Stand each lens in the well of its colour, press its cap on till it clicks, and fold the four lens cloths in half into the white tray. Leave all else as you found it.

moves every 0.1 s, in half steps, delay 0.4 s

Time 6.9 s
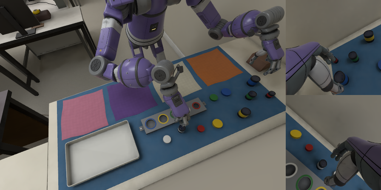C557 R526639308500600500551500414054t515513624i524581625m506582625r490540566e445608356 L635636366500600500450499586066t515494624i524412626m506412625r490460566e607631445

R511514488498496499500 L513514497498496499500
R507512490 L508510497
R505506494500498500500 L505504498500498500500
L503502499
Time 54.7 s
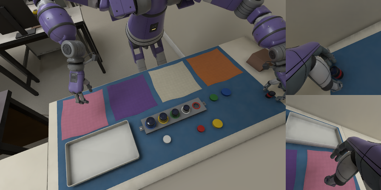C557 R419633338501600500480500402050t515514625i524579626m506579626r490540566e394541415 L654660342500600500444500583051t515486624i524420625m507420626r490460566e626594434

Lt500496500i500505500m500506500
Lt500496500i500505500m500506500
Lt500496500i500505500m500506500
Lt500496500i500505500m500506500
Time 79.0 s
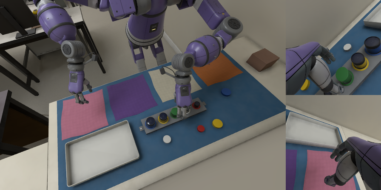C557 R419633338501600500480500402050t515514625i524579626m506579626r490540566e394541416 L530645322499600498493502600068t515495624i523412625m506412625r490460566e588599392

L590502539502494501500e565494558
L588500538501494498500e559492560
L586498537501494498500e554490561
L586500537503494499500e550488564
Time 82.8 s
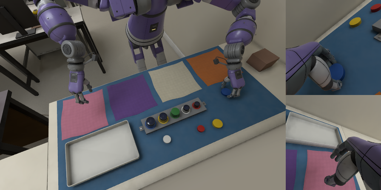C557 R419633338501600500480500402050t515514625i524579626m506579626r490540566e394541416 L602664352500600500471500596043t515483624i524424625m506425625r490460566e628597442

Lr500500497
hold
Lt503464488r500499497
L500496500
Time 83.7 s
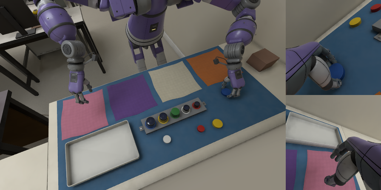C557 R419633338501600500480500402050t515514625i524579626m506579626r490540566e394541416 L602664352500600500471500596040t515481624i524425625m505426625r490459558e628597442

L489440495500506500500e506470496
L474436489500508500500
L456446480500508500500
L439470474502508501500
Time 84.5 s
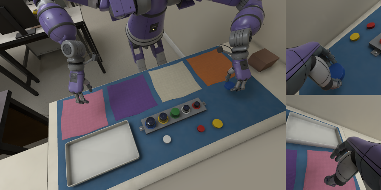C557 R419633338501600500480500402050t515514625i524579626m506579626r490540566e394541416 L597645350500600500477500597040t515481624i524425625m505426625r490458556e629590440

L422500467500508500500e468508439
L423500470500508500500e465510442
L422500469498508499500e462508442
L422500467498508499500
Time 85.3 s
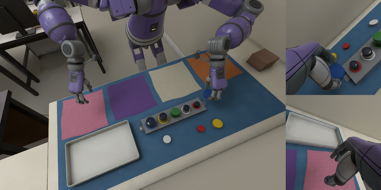C557 R419633338501600500480500402050t515514625i524579626m506579626r490540566e394541415 L566643337500600500489500599040t515481624i524425625m505426625r490458556e617594415

L422500467500508500500e445496449
L424500468498508499500
L424500468498508499500
L426500469500508500500
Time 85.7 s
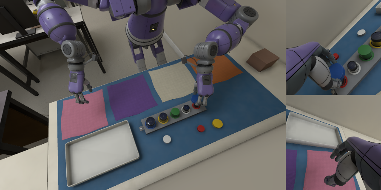C557 R419633338501600500480500402050t515514625i524579626m506579626r490540566e394541415 L550643331500600500494500600040t515481624i524425625m505426625r490458556e607596405

L422500467499508502500i497521495m501518494r500499500
L422500469499508502500e433496464
L423500470498508499500e433492468
L424498468498508499500e428492470
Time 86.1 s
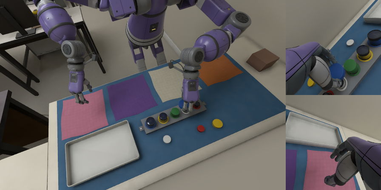C557 R419633338501600500480500402050t515514625i524579626m506579626r490540566e394541415 L536643325500600500499500600040t515481624i524425625m505426625r490458556e595596395

L424498468499508502500e427494476
L426500469499508502500
L427502472499508502500
L437506474498506499500
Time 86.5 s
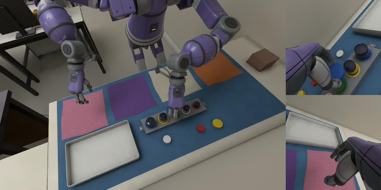C557 R419633338501600500480500402050t515514625i524579626m506579626r490540566e394541416 L518644318500600500506499600041t515481624i524425625m507426625r490457556e581595388

L452510480498504499500
L469518486498504499500
L484524492
L493522496499502502500
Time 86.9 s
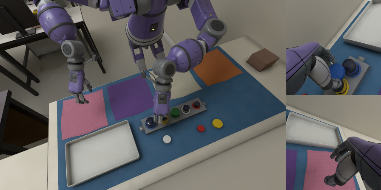C557 R419633338501600500480500402050t515514625i524579626m506579626r490540566e394541415 L502643312500600501512499599041t515481624i524425625m507426625r490457556e565594384

L498514499499502502500
hold
hold
hold
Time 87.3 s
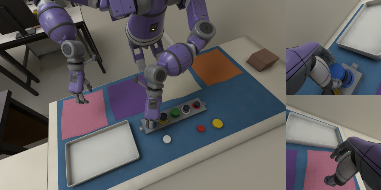C557 R419633338501600500480500402050t515514625i524579626m506579626r490540566e394541415 L495647309500600500514500599041t515481624i524425625m507426625r490457556e555595383

L500500500
L502502501
L501502503502500501500
L501504503
L500506500
L501508498
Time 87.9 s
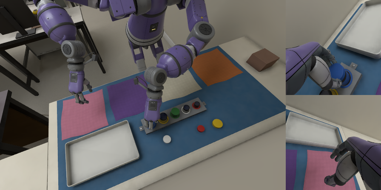C557 R419633338501600500480500402050t515514625i524579626m506579626r490540566e394541415 L495649309500600500515500599041t515481624i524425625m507426625r490457556e555596383

L500508500
L500508500
L500508500
hold
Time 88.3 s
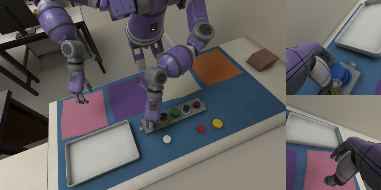C557 R419633338501600500480500402050t515514625i524579626m506579626r490540566e394541415 L495650309499600501515499599041t515481624i524425625m507426625r490457556e555597384

Lt504463488
hold
hold
L500504500t505459485i497523494m499520493
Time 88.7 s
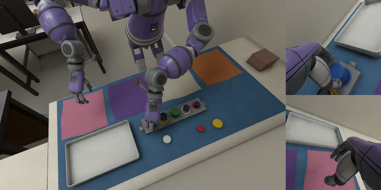C557 R419633338501600500480500402050t515514625i524579626m506579626r490540566e394541415 L495651309499600501515499599041t515481624i524425625m507426625r490457556e555598384

L500510500
L500514500
L500516500
L502518501
L500518500
L500518500
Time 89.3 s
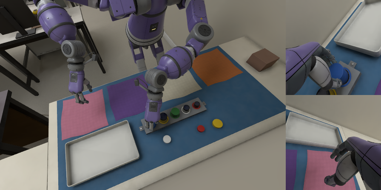C557 R419633338501600500480500402050t515514625i524579626m506579626r490540566e394541415 L495652309499600500515500599040t516481624i524425625m506426625r490457556e555598384

L500520500
Lt504458484i498522494m500520493
hold
hold
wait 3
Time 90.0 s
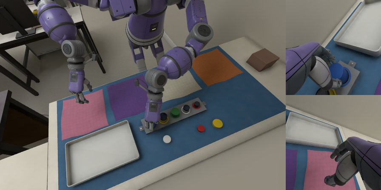C557 R419633338501600500480500402050t515514625i524579626m506579626r490540566e394541415 L495652309499600500515500599040t515482624i524426625m506426625r490457556e555598384

L500510500
L500504500
L500498500
L500494500
L500494500
hold
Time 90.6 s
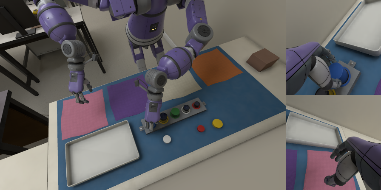C557 R419633338501600500480500402050t515514625i524579626m506579626r490540566e394541415 L495653309499600500515500599040t515481624i525426625m506427625r490457556e555599384

hold
hold
L500500500
L500502500
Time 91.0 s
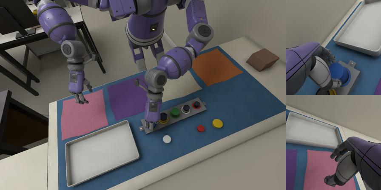C557 R419633338501600500480500402050t515514625i524579626m506579626r490540566e394541416 L495652309499600501515499599040t515482624i525426625m506426625r490457556e555598384

L500504500
hold
L500502500
hold
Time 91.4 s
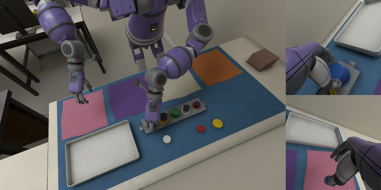C557 R419633338501600500480500402050t515514625i524579626m506579626r490540566e394541416 L495652309499600501515499599040t515482624i525426625m506426625r490457556e555598384

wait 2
Lt504467490i497516496m499515495
Lt501489498i499506499m500505499
Lt500501500i500499500m500499500
Lt500501500
Lt500501500i500498500m500498500
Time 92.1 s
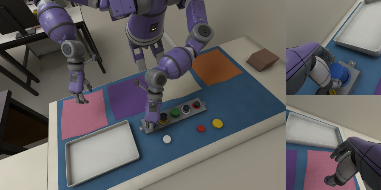C557 R419633338501600500480500402050t515514625i524579626m506579626r490540566e394541415 L495652309499600501515499599040t515481624i525426625m506426625r490457556e555598384

Lt500501500i500498500m500498500
Lt500506500i500495500m500495500r500501502
Lt500510500i499489500m500489500r500501505
Lt500508500i499491500m500491500r500503506
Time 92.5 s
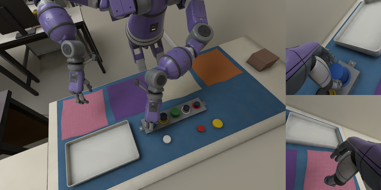C557 R419633338501600500480500402050t515514625i524579626m506579626r490540566e394541415 L495652309499600501515499599044t515484624i525424625m506425625r490457556e555598384

Lt500504500i499496500m500495500r500502506
Lr500501505
hold
Lt500499500r500500502
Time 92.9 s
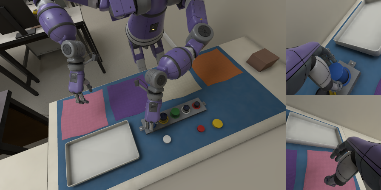C557 R419633338501600500480500402050t515514625i524579626m506579626r490540566e394541415 L495652309499600501515499599051t515487624i525420625m506421625r490457557e555598384

hold
hold
L500490500t500501500i500499500m500499500
L500480500500498500500
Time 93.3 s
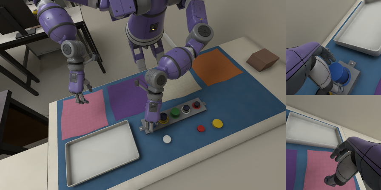C557 R419633338501600500480500402050t515514625i524579626m506579626r490540566e394541415 L495652309499600501515499599064t515493624i524414625m506414625r490460565e555598384

L504466500
L509458500500496500500e515470492
L530458499500496500500e532460490
L552468500500494500500e549470496
L575480498500494500500
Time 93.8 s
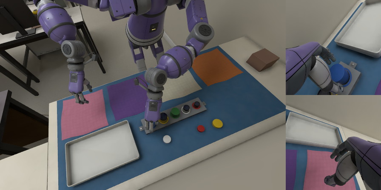C557 R419633338501600500480500402050t515514625i524579626m506579626r490540566e394541415 L495650309499600501515500599065t515493624i524413625m506413625r490460566e555598384

L588492500500492500500
L595500499503492499500
L598500498502492501500
L596500497500492500500e566496520
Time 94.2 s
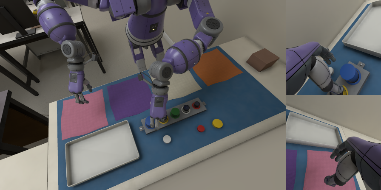C557 R419633338501600500480500402050t515514625i524579626m506579626r490540566e394541416 L502642309499600500511500599065t515493624i524413625m506413625r490460566e562591382

L599500499500492500500
L597500500501494498500
L597500500500492500500
L596502497500492500500
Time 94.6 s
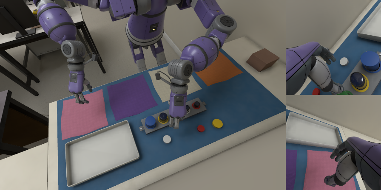C557 R419633338501600500480500402050t515514625i524579626m506579626r490540566e394541416 L519641308499600501506499600065t515493624i524413625m506413625r490460566e576592385

L596500497500492500500
L598500498501492498500
L595502499500492500500
L595504499500492500500
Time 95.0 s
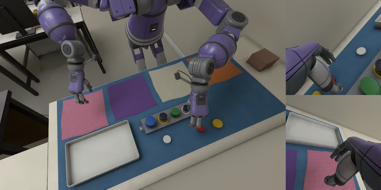C557 R419633338501600500480500402050t515514625i524579626m506579626r490540566e394541416 L542641308499600500500500600065t515493624i524413625m506413625r490460566e589592390

L590510499500492500500
L575536498500492500500
L555562499500494500500
L531574500501494498500
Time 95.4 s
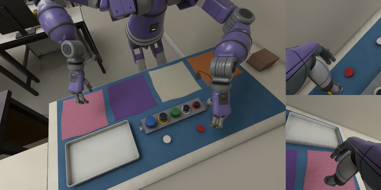C557 R419633338501600500480500402050t515514625i524579626m506579626r490540566e394541416 L562641307499600500494500600065t515493624i524413625m506413625r490460566e598592396

L513570500498494499500e490526502
L500558500498494499500
L499546502
L497534501500498500500
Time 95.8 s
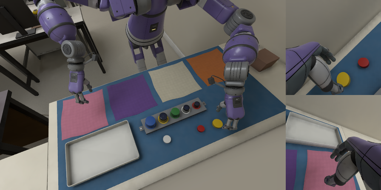C557 R419633338501600500480500402050t515514625i524579626m506579626r490540566e394541416 L576650307499600501489499599065t515493624i524413625m506413625r490460566e602595400

L498524499500498500500
L500512500
hold
L500500500
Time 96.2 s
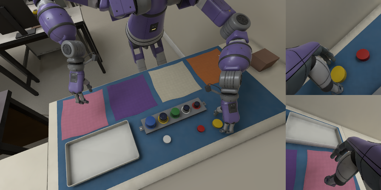C557 R419633338501600500480500402050t515514625i524579626m506579626r490540566e394541415 L577660307500600500486500599065t515493624i524413625m506413625r490460566e600600401

hold
Lt500497500i500503500m500503500
Lt500494500i500505500m500505500
Li500505500
Lt500495500i500505500m500505500
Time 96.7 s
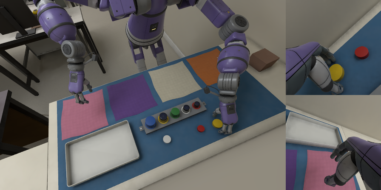C557 R419633338501600500480500402050t515514625i524579626m506579626r490540566e394541415 L577664307500600500485500599065t515493624i524413625m506413625r490460566e599602401

Lt500496500i500505500m500505500
Lt500496500i500505500m500505500
Lt500496500i500505500m500505500
Lt500496500i500505500m500505500
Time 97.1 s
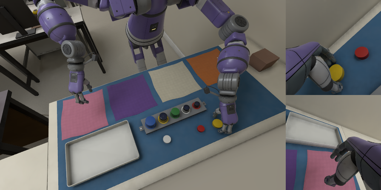C557 R419633338501600500480500402050t515514625i524579626m506579626r490540566e394541415 L577664307500600500485500599056t515489624i524417625m506417625r490460566e599602400

Lt500496500i500505500m500505500
Lt500496500i500505500m500505500
Lt500501500i500501500m501500500
Lt501486498i499506499m500505498r500500499
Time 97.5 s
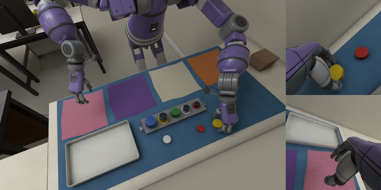C557 R419633338501600500480500402050t515514625i524579626m506579626r490540566e394541415 L577664307500600500485500599046t515484624i524423625m506423625r490460566e599602400

Lt502472493i498512497m500512496r500500497
Lt504462488i498518495m499517494
Lt503465488r500500497
Lt504464488i498520495m499519494r500500497
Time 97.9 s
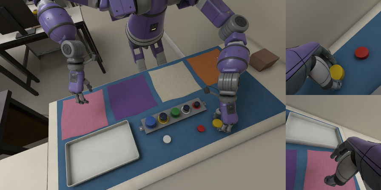C557 R419633338501600500480500402050t515514625i524579626m506579626r490540566e394541415 L577664307500600500485500599041t515483625i524427626m506427626r490460566e599602401

hold
Lr500500497
hold
Lr500499497
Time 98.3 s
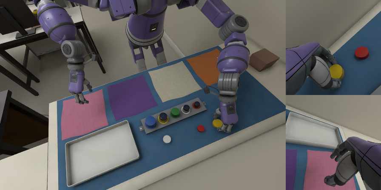C557 R419633338501600500480500402050t515514625i524579626m506579626r490540566e394541415 L577664307500600500485500599037t515479624i524428625m506427625r490460563e599602401

L500492500
L500484500500502500500
L500472500r500499499
L500464500500502500500
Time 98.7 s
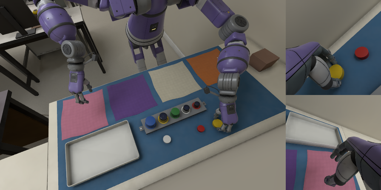C557 R419633338501600500480500402050t515514625i524579626m506579626r490540566e394541415 L577664307500600500485500599037t515480624i524429626m505428625r490460559e599602401

L500452500500504500500
L497444501r500499499
L486438502500504500500
L472438502500504500500e506468492
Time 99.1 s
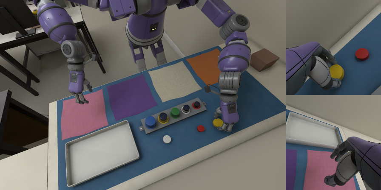C557 R419633338501600500480500402050t515514625i524579626m506579626r490540566e394541415 L577661307500600500486500599037t515480624i524429626m505428625r490459557e600601401

L451456504500506500500e496476487
L434474507502506501500e486488484
L422490507502506501500e478498482
L421498509500504500500
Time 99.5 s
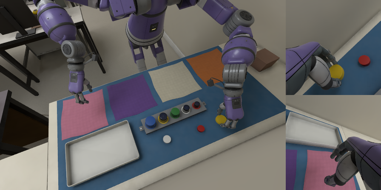C557 R419633338501600500480500402050t515514625i524579626m506579626r490540566e394541415 L576650307500600500488500599037t515480624i524429626m505428625r490457556e602596401

L421500509500504500500
L419500508500506500500
L422500507500506500500
L421502509500506500500
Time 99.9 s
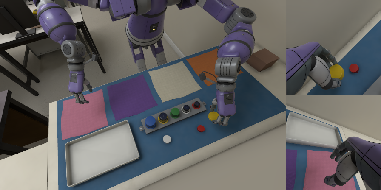C557 R419633338501600500480500402050t515514625i524579626m506579626r490540566e394541416 L563643308500600500492500600037t515480624i524429626m505428625r490457556e600593398

L424500508500506500500e463498479
L424500508e462496478
L422498507500504500500
L421502509502506501500
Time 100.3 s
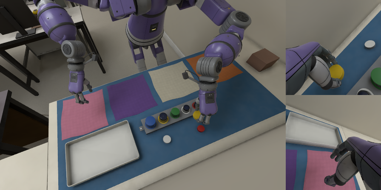C557 R419633338501600500480500402050t515514625i524579626m506579626r490540566e394541416 L547643310500600500496500600037t515480624i524429626m505428625r490457556e594594394

L421500509500506500500
L426502509500504500500
L431506507500504500500
L445512506500504500500
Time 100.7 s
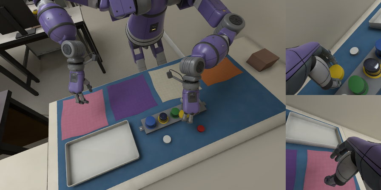C557 R419633338501600500480500402050t515514625i524579626m506579626r490540566e394541415 L531643312500600500499500600037t515480624i524429626m505428625r490457556e586594390

L462520503500504500500
L479526501e485508499
L493524501500502500500e494506499
L497518501e499504502
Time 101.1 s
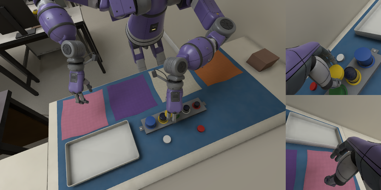C557 R419633338501600500480500402050t515514625i524579626m506579626r490540566e394541416 L516644314500600500503500600037t515480624i524429626m505428625r490457556e576596386

hold
L500504500
hold
hold
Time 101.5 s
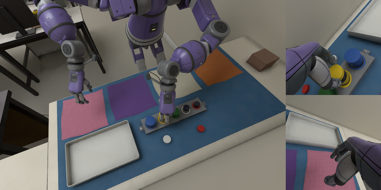C557 R419633338501600500480500402050t515514625i524579626m506579626r490540566e394541416 L510648315500600500505500600037t515480624i524429626m505428625r490457556e572597386

hold
L500500500499500502500
L501502503496500503500
L501504503
